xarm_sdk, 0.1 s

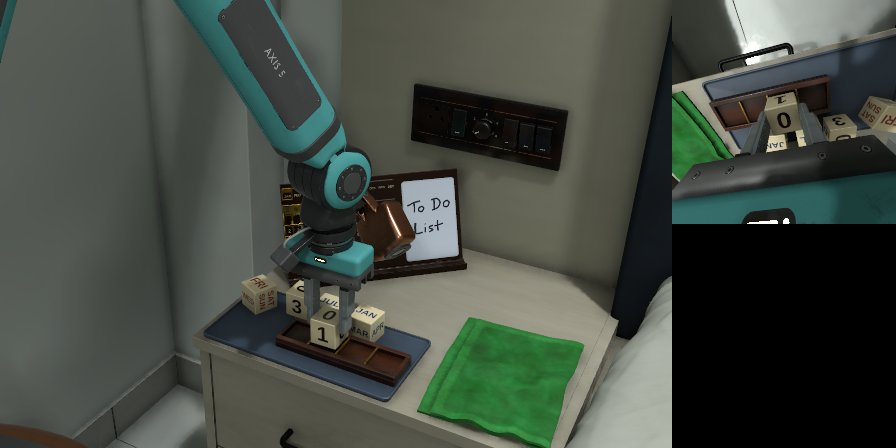R 512 -326 59, 0 -1 -100, 22 98 -1, 39. Camera -389 -588 706, 85 24 -47, 28 -96 1
arm.set_servo_cartesian([512.3, -325.7, 58.6, -179.6, 0.1, 167.5])
arm.set_gripper_position(302)

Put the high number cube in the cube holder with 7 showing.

arm.set_servo_cartesian([512.2, -325.5, 46.2, -179.6, 0.2, 167.5])
arm.set_gripper_position(0)
